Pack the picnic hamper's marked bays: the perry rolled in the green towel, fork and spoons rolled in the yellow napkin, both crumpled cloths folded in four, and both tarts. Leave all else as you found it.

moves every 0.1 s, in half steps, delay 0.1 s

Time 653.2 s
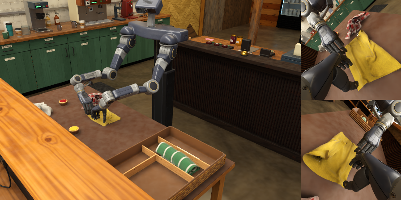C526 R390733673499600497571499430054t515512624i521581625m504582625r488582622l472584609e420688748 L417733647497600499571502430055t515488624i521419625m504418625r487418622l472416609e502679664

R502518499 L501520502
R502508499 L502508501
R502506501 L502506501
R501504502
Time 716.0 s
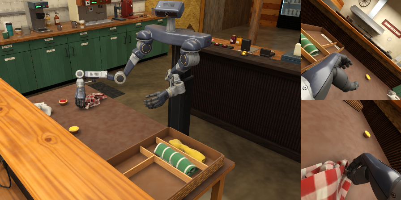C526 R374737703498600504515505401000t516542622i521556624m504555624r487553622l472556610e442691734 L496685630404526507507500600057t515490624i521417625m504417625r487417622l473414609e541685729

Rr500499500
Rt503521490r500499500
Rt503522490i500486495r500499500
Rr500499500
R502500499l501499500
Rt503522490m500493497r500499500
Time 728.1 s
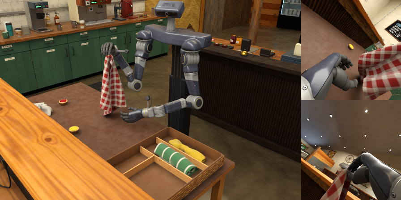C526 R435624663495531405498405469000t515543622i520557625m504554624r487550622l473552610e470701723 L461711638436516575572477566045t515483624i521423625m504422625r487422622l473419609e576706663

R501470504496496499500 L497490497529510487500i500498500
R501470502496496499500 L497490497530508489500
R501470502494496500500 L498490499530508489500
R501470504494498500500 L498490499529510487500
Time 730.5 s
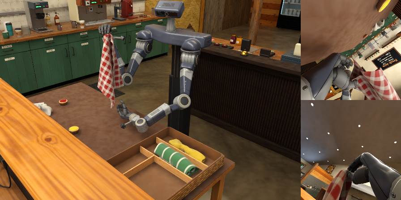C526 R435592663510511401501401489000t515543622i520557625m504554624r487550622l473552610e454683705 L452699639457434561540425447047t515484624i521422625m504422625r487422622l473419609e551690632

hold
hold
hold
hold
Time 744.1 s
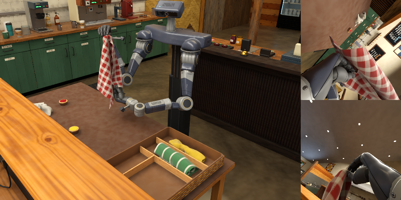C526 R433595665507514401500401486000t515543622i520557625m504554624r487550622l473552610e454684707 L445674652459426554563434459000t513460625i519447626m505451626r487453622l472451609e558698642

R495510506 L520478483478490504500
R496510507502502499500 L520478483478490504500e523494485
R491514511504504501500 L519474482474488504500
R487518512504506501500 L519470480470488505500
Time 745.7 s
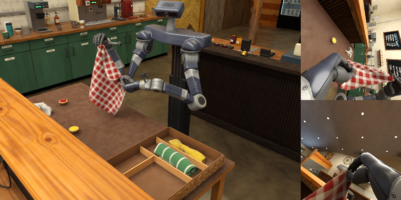C526 R421612674494527404497404473000t515543622i520557625m504554624r487550622l473552610e453691716 L459653636440478577573446542000t514460625i519446626m505451627r487453622l472451609e575690631

R486528517504504501500e511510507 L508474491474488504500
R486528517504504499500 L508474493474490504500
R486528515504504499500 L510474493475490506500
R486528515504504501500 L510476493475488506500
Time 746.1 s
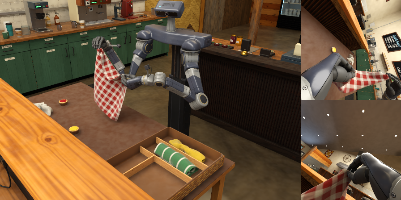C526 R417619677491530405496405470000t515543622i520557625m504554625r487550622l473552610e456693719 L461648634434492575570459558000t514460625i519446626m505451627r487453622l472451609e577686628

R486528515504504501500 L510476493475488506500
R486528515504504499500 L509474495475488506500
R486528515504502499500 L509474495475488506500e510482484
R488528514504502501500 L508474493475488506500e510482484
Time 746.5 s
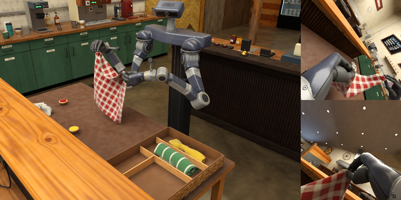C526 R414625680489533406495406467000t515543622i520557625m504554625r487550622l473552610e458696722 L462643632427503568566474571000t514460625i519446626m505451627r487453622l472451609e579684626

R488528514504504501500 L510476493475488506500
R486528515504504501500 L511476495476490503500
R486526515504504501500 L508474493476490503500
R488526514504504499500 L506476494476490505500
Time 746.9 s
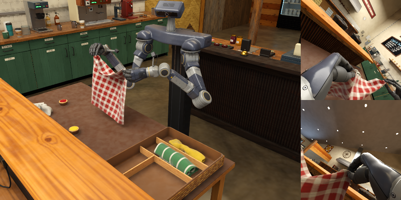C526 R410632683486536408495407464000t515543622i520557625m504554625r487550622l473552610e459698725 L464638630421514560560491580000t515459625i519446627m505451627r487453622l472451609e581680623

R493516511 L506486498485494505500
hold
hold
hold
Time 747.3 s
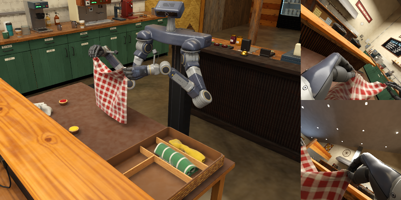C526 R408635685485537408494407463000t515543622i520557625m504554625r487550622l473552610e460699726 L465636629419517556557500582000t515459625i519445627m505451627r487453622l472451609e581679622

hold
hold
L501500502
hold
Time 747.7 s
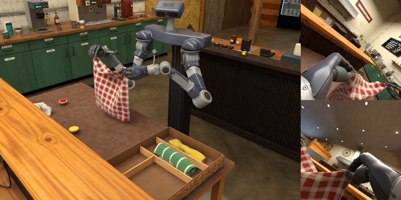C526 R408635684485537408494407463000t515543622i520557625m504554625r487550622l473552610e460699726 L465636629419517556557500582000t515459625i519445627m505451627r487453622l472451609e581680622

L501500504
hold
hold
hold
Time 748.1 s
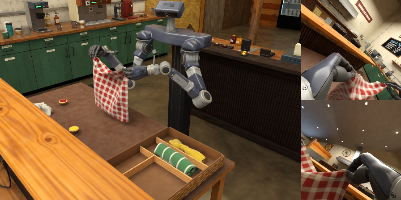C526 R409635684485537408494407463000t515543622i520557625m504554625r487550622l473552610e460699726 L464636629419517556557500582000t515459625i519445627m505451627r487453622l472451609e581680622

hold
hold
hold
hold
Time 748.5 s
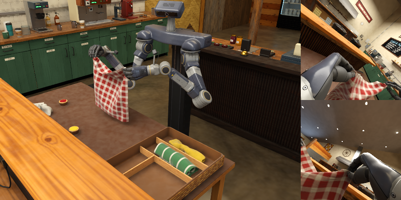C526 R409635684485537408494407463000t515543622i520557625m504554625r487550622l473552610e460699726 L464636629419517556557500582000t515459625i519445627m505451627r487453622l472451609e581680622

hold
hold
hold
hold
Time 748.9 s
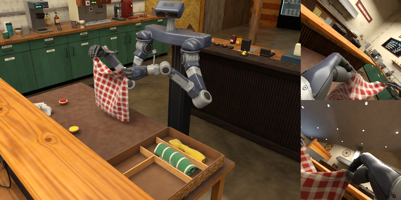C526 R409635684485537408494407463000t515543622i520557625m504554625r487550622l473552610e460699726 L464636629419517556557500582000t515459625i519445627m505451627r487453622l472451609e581680622

hold
hold
hold
hold
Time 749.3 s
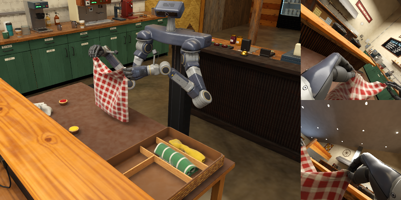C526 R409635684485537408494407463000t515543622i520557625m504554625r487550622l473552610e460699726 L464636629419517556557500582000t515459625i519445627m505451627r487453622l472451609e581680622

hold
hold
hold
hold
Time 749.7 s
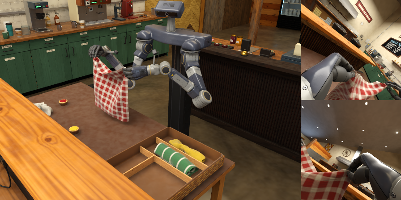C526 R409635684485537408494407463000t515543622i520557625m504554625r487550622l473552610e460699726 L464636629419517556557500582000t515459625i519445627m505451627r487453622l472451609e581680622

hold
hold
hold
hold
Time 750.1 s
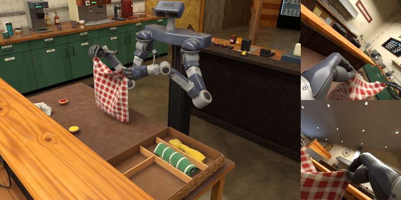C526 R409635684485537408494407463000t515543622i520557625m504554625r487550622l473552610e460699726 L464636629419517556557500582000t515459625i519445627m505451627r487453622l472451609e581680622

hold
hold
hold
hold
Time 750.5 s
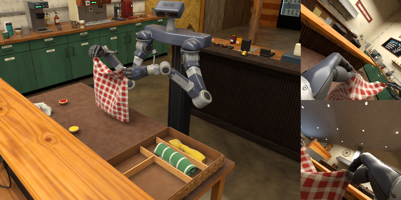C526 R409635684485537408494407463000t515543622i520557625m504554625r487550622l473552610e460699726 L464636629419517556557500582000t515459625i519445627m505451627r487453622l472451609e581680622

hold
hold
hold
R507508510504504499500 L511506507496500495500
R514520519508506500500 L519514513493502492500
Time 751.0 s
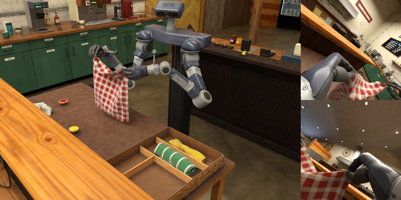C526 R409635685485538409493407463000t515543622i520557625m504554625r487550622l473552610e460699726 L465636629419518556557500582000t515459625i519445627m505451627r487453622l472451609e581680622

R518524524508506500500 L522518516493504492500
R518522524508506498500 L522518518493506492500
R515522523510506497500 L522518516493506492500
R515524521510506497500 L520518517493504492500e520494502
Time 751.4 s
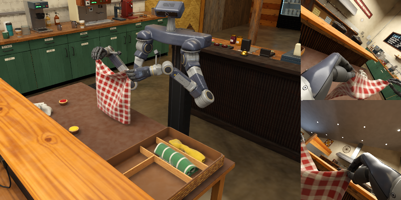C526 R412641689481544412490410457000t515543622i520557625m504554625r487550622l473552610e464702730 L469641632422526557559500580000t515459625i519445627m505451627r487453622l472451609e584680623

R515524521508506498500 L519518515493504492500
R517524522508506500500 L520518517493506492500
R517524522510506499500 L520516517493506492500
R515522521508504498500 L519516515493504492500
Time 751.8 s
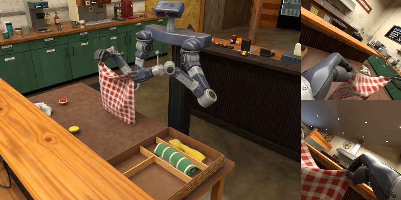C526 R415647694477550417487414451000t515543622i520557625m504554625r487550622l473552610e469704734 L474646636426534559562500578000t515459625i519445627m505451627r487453622l472451609e588679624

R508512514504502499500 L514510511
Lm500508495
R500500500502500499500
R500500500
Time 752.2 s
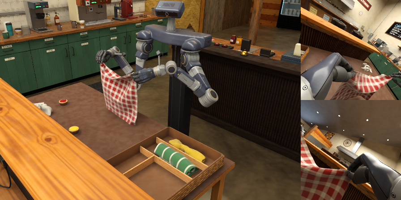C526 R416649696476553419485415449000t515543622i520557625m504554625r487550622l473552610e472705736 L476648637428537559563500577000t515459625i519445627m504451626r487453622l472451609e591679625

hold
hold
hold
hold
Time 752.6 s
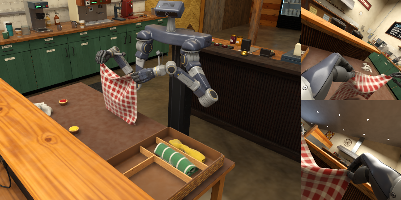C526 R416649696476553419485415449000t515543622i520557625m504554625r487550622l473552610e471705736 L476648637428537559563500577000t515459625i519445627m504451626r487453622l472451609e591679625

hold
hold
hold
hold
